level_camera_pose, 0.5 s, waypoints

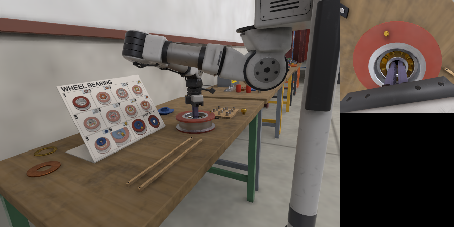R 103 280 933, -1 100 1, 19 1 -98, 7. Base. Camera 324, -2 25 97, 100 7 0
R526570483499600501519501402007 B500500500

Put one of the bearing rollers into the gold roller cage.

R526566483499600501519501402008
